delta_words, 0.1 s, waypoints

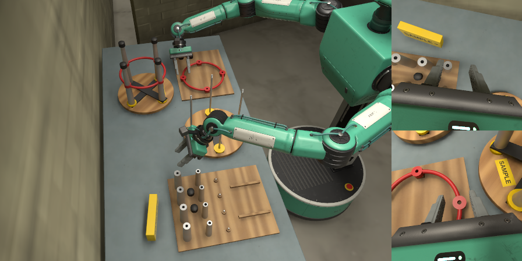R -62 1115 1258, 14 71 -69, -98 1 -19, 49. L -55 984 652, -59 80 -11, -17 0 98, 52. Base. Camera 1172, 0 79 62, 100 0 0

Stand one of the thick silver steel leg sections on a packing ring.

R right 0 tipaway 0 L left 10 down 34 near 18 tipnear 1 tipleft 6 open 3 B500500500
